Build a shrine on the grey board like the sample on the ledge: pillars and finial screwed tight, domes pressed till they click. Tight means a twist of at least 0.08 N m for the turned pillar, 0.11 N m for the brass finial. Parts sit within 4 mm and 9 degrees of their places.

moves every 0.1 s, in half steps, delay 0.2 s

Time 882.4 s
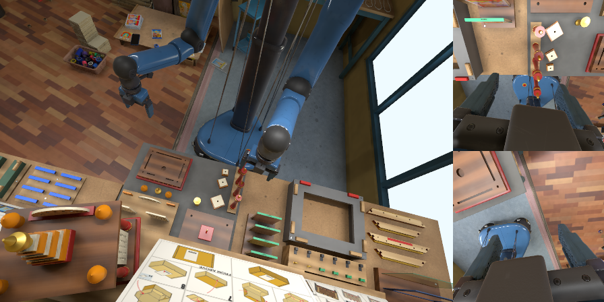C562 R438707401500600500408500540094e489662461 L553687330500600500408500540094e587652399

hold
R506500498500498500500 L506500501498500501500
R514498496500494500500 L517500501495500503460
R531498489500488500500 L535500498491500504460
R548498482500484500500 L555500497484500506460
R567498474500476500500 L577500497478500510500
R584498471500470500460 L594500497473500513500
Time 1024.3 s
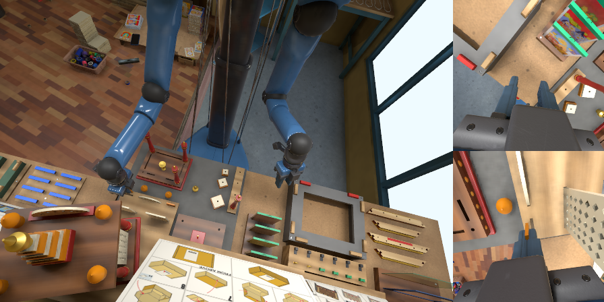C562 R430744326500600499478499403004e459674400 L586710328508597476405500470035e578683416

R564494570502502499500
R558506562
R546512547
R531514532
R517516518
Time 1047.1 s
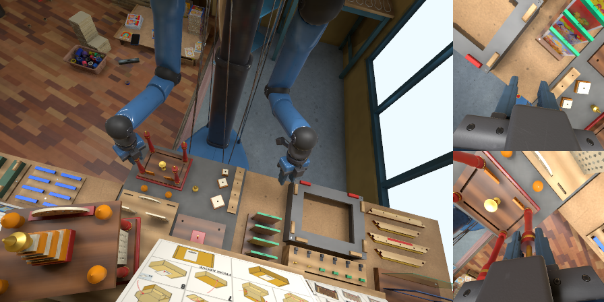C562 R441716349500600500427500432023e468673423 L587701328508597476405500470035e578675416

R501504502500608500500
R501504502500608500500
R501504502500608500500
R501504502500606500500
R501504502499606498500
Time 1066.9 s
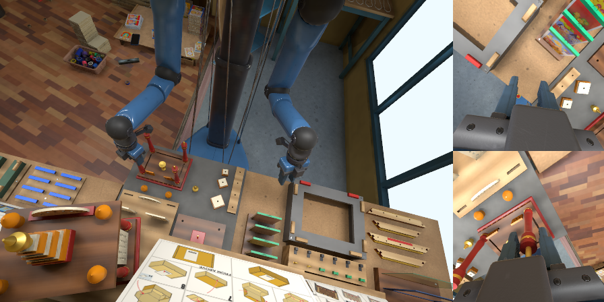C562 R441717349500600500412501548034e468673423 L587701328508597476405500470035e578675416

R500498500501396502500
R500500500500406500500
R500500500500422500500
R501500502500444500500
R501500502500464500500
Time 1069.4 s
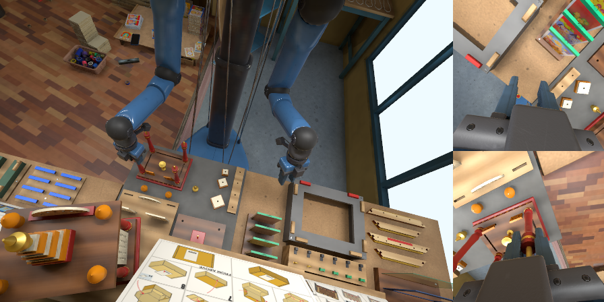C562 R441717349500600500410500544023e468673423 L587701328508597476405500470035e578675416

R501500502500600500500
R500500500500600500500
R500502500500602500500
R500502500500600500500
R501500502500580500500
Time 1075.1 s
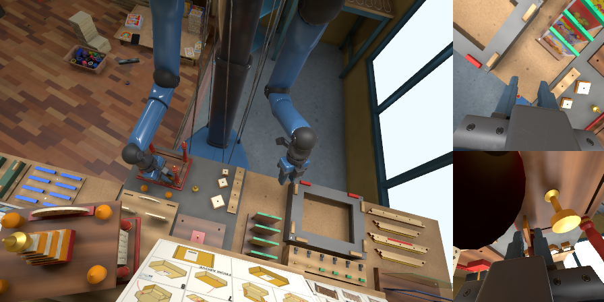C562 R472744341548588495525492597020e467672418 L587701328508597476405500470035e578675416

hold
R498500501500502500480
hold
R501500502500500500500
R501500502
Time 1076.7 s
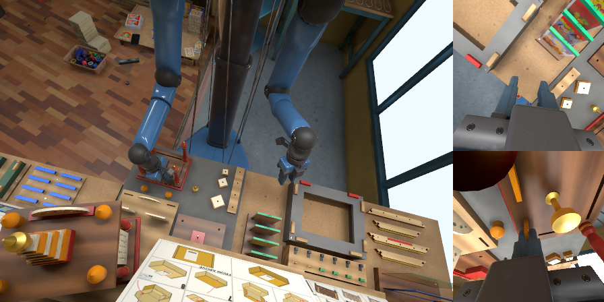C562 R472745341535594497524494597004e468673419 L587701328508597476405500470035e578675416

R500506500503500515500
R500508500503498512500
R503510501503498512500
R503508501502500511500
R503508501501500509500
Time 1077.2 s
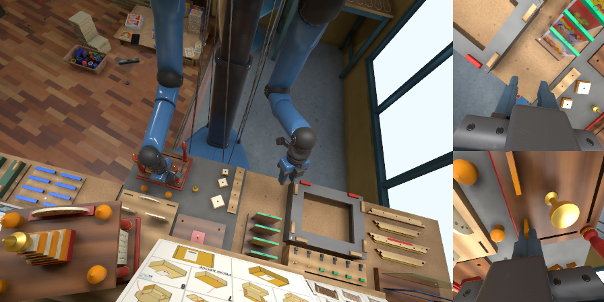C562 R472746341521598501523494597004e470673418 L587701328508597476405500470035e578675416

hold
R500502500501500502500
hold
hold
hold
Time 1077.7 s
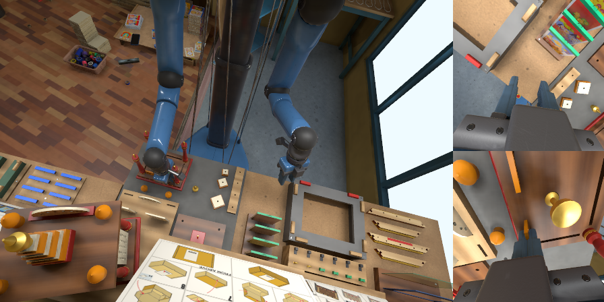C562 R473747341515599503524494597004e471672417 L587701328508597476405500470035e578675416

R500502500500500500512
hold
hold
R500500500
R498494501
R497482502
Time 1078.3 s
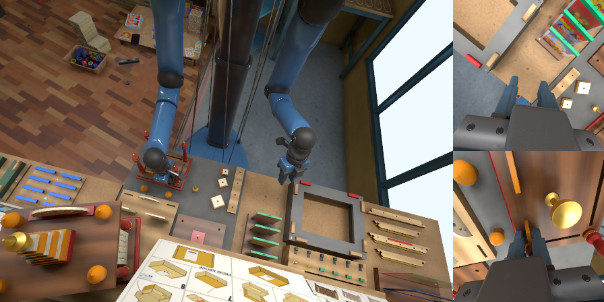C562 R473748341515599503524494597016e471672417 L587701328508597476405500470035e578675416

R492470503
R488462503
R488460503500498500500
R491468501500494500500
R493478497501486502500
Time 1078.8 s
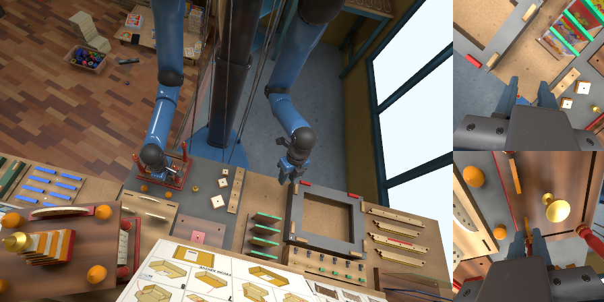C562 R470740341515599503524494597016e471673419 L587701328508597476405500470035e578675416

R496482491501476502500
R496482486500468500519
R496486486498464501500
R498488487499464503500
R497488485499464503500
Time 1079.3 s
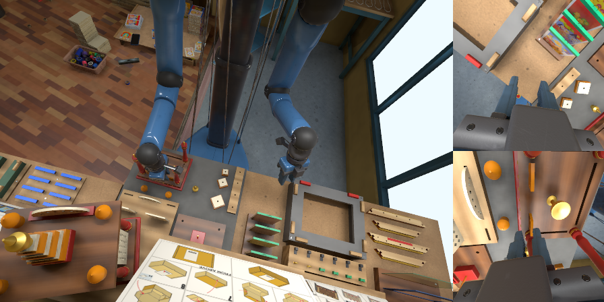C562 R469734339513599505503494600016e470672416 L587701328508597476405500470035e578675416

R497488485498464501500
R499488484498464501500
R498488482499462503500
R496490483501462502500
R496490483500464500500
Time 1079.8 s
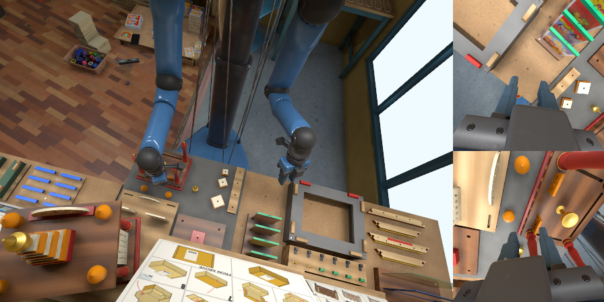C562 R468731335509599508469495595035e470671411 L587701328508597476405500470035e578675416

R497490485498464501500
R498490482498464501500
R498490482498464501500
R498490482498464501500
R499490481497464499500
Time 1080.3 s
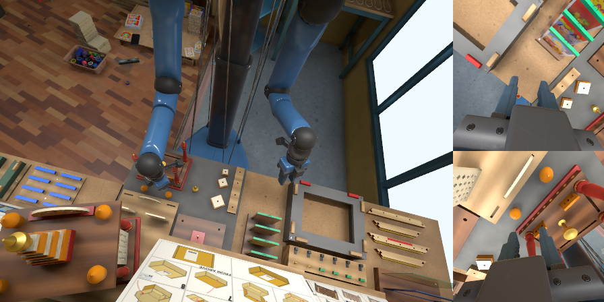C562 R467729330504599510438495578035e470669405 L587701328508597476405500470035e578675416

R498490482497464499500
R498492482498464501500
R498492482498464501500
R498492482498464501500
R499492481497464499500
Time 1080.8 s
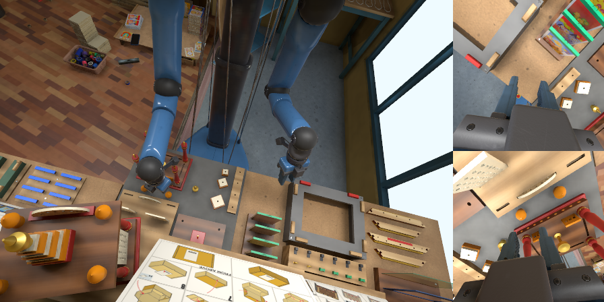C562 R467727326501600509416496555035e471667400 L587701328508597476405500470035e578675416

R498492479497464499500
R498492482498464501500
R498492482500464500500
R499494481499464498500
R499494481497464499500
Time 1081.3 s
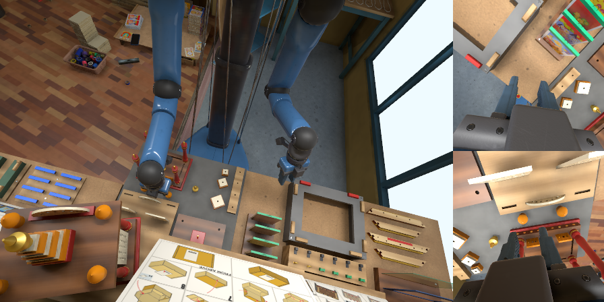C562 R466724320498600507402497519035e471665396 L587701328508597476405500470035e578675416

R499494481497462499500
R499494481497462499500
R499494481499464498500
R499496481500464500500
R499496481499464498500
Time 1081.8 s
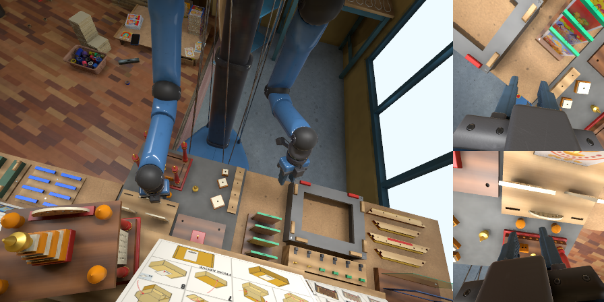C562 R466723315497600504401498483035e471663393 L587701328508597476405500470035e578675416

R499496481499464498500
R499496484497464499500
R501496483497464499500
R499496481499464498500
R499496481499464498500
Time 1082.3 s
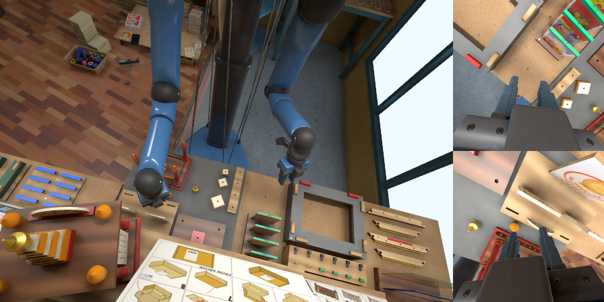C562 R466722310497600502413498450035e471661389 L587701328508597476405500470035e578675416

R499498484499464498500
R499500484499464498500
R499500484499464498500
R500500486500464500500
R502498484500464500500
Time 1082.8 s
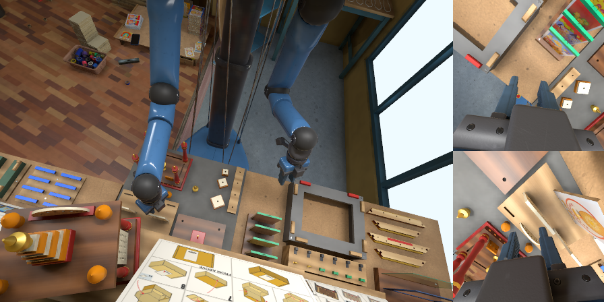C562 R465722305498600500436499424035e470658385 L587701328508597476405500470035e578675416

R502500484501464497500
R500502486501464497500
R498504487499466498500
R499504488499472498500
R500504493500482500500
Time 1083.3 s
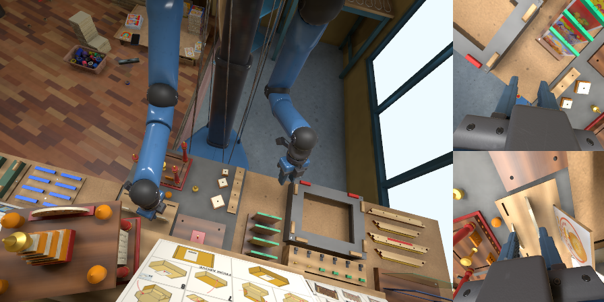C562 R466722300499600500466500406035e470655380 L587701328508597476405500470035e578675416

R501504497500490500500
hold
hold
R500506500
R500516500
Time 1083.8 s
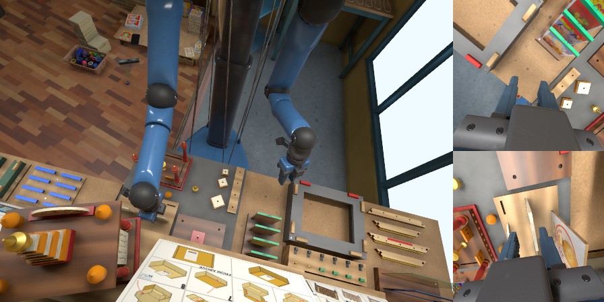C562 R466723299500600500478500403035e470653378 L587701328508597476405500470035e578675416

R500526500
R500530500
R500524500
R500516500
hold
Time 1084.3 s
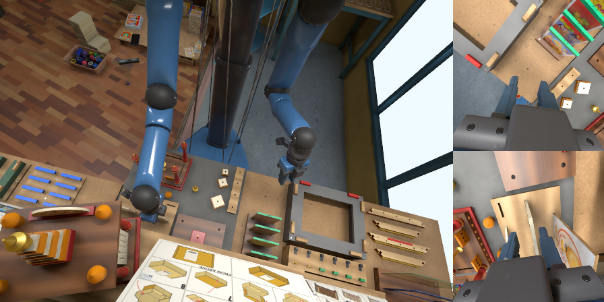C562 R466729299500600500478500403035e470652377 L587701328508597476405500470035e578675416

R498502501
R498500501500500500465
hold
hold
hold
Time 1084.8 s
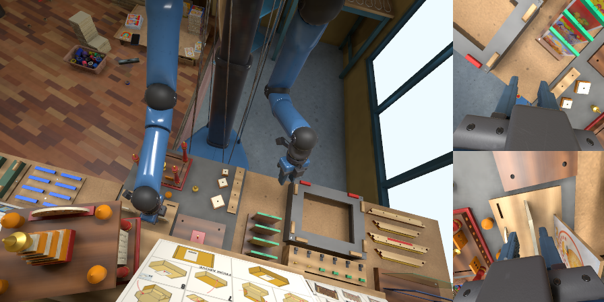C562 R465731299500600500478500403035e469651376 L587701328508597476405500470035e578675416

hold
hold
hold
hold
R500498500
R500488500
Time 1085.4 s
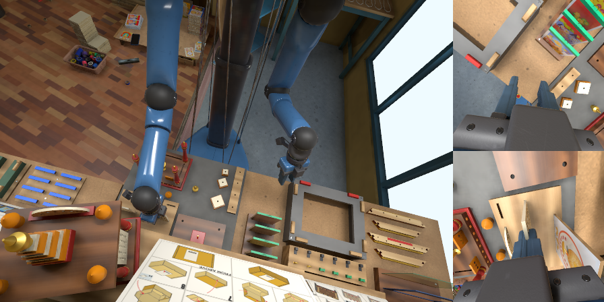C562 R465731299500600500478500403004e469651376 L587701328508597476405500470035e578675416

R501476502
R499468503
R500464507500504500500
R498460518500512500500
R494462535499522498500
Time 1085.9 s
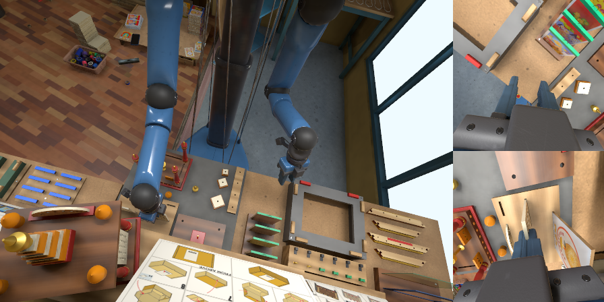C562 R465725299500600500477500403004e470653378 L587701328508597476405500470035e578675416

R493466550499530498500
R491472562499534498500
R488476565500536500500
R488478568502536499500
R486482569502536499500
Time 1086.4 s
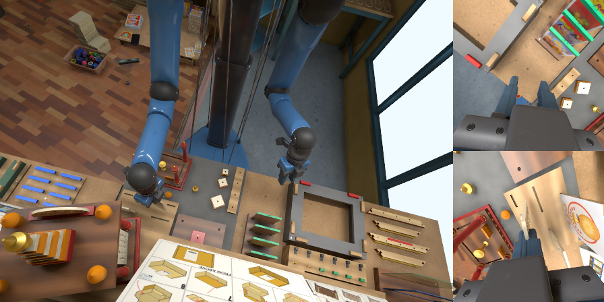C562 R464716311501600498454498411004e469662390 L587701328508597476405500470035e578675416

R485486568499536498500
R484488566500536500500
R482490567502536499500
R481492565500536500500
R483496564500536500500
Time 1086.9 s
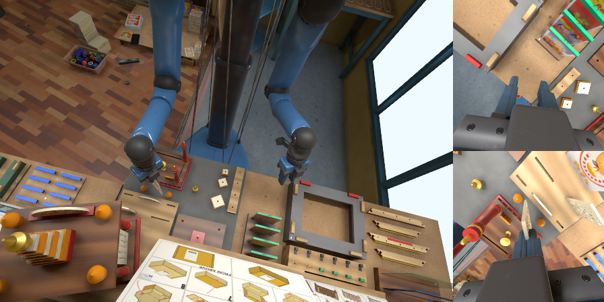C562 R460711330501600497426498432004e469670408 L587701328508597476405500470035e578675416

R481498561502536499500
R478500558502536499500
R480502552501536502500
R480506549501536502500
R480508545502536499500
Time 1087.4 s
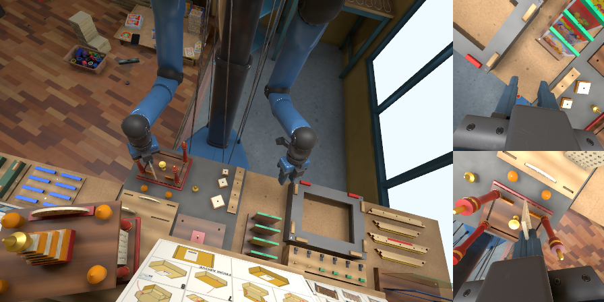C562 R454711347500600497408499462004e470673423 L587701328508597476405500470035e578675416

R479510541502534499500
R480514535503534501500
R483514528503532501500
R484516523500530500500
R483518518500530500500
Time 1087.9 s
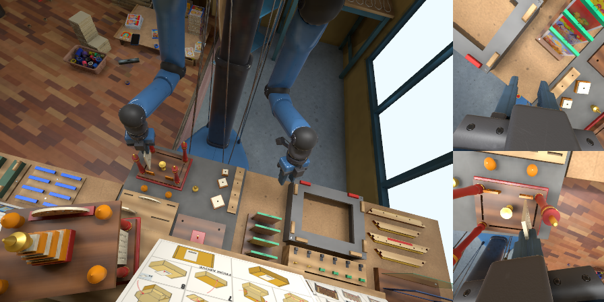C562 R449714358500600499400500494004e471675433 L587701328508597476405500470035e578675416

R486520514502528499500
R487520509502524499500
R492518506500518500500
R495516503501512502500
R497516502501506502500
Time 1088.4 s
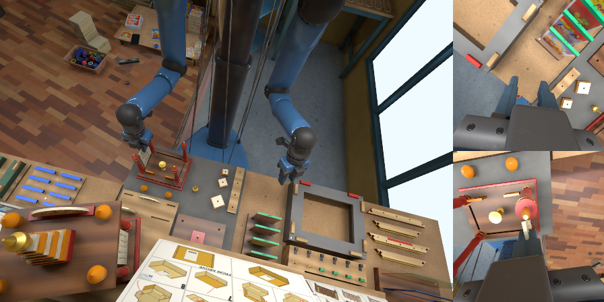C562 R445719362500600499402500520004e472675436 L587701328508597476405500470035e578675416

R500514500500502500500
R500510500
hold
hold
hold
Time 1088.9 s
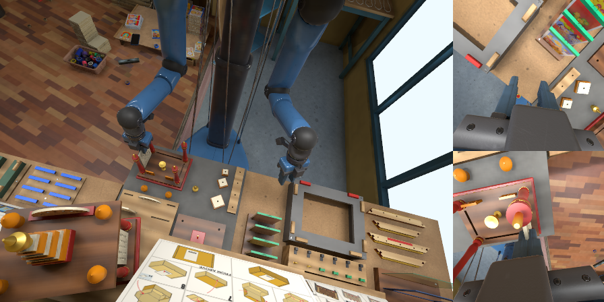C562 R444723362500600500403500524004e473675437 L587701328508597476405500470035e578675416

R501500502497500499500
R501502504494500502500
R501504504494500502500
R501506502496500501500
R499508503
R502506506
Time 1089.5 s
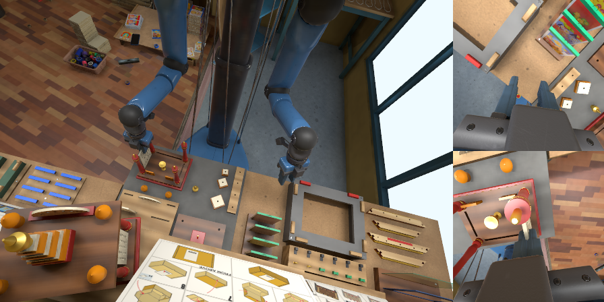C562 R445723363499600496403500524004e473675439 L587701328508597476405500470035e578675416

R501504504503500501500
R499504498504500499500
R499506496506500498500
R499508496506500498500
R499508496
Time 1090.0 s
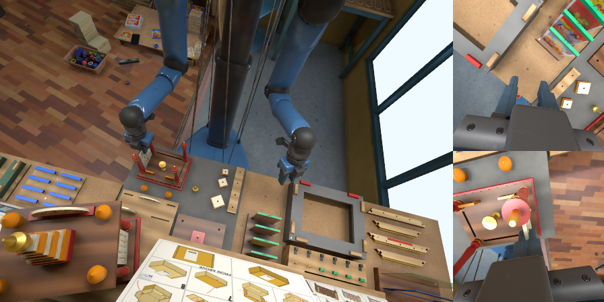C562 R444725363499600498403500524004e474675439 L587701328508597476405500470035e578675416

R499506498
R500504500
R500504500
hold
hold
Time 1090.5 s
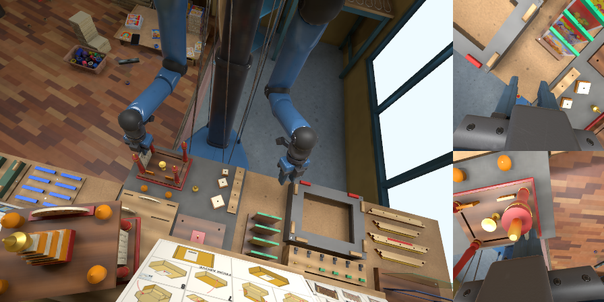C562 R444726363500600500403500524004e473675437 L587701328508597476405500470035e578675416

hold
R500502500
hold
R500502500500500500510
R500502500500500500506
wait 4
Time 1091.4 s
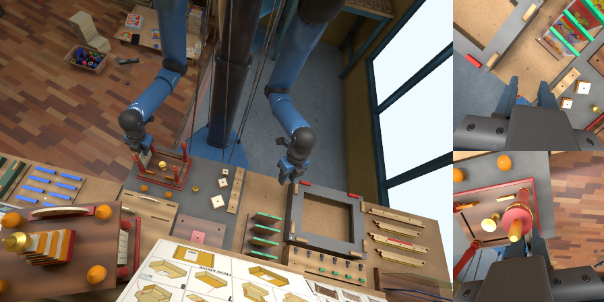C562 R444727362500600500403500524014e473675437 L587701328508597476405500470035e578675416

hold
hold
hold
hold
hold
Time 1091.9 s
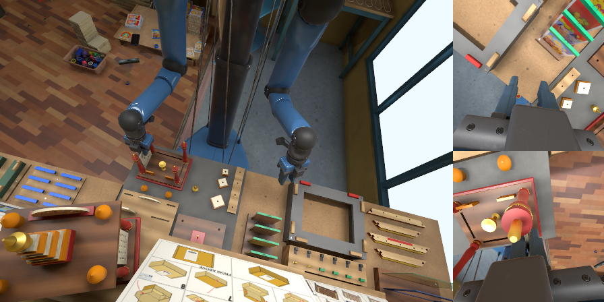C562 R444727362500600500403500524010e473675437 L587701328508597476405500470035e578675416

hold
hold
hold
hold
hold
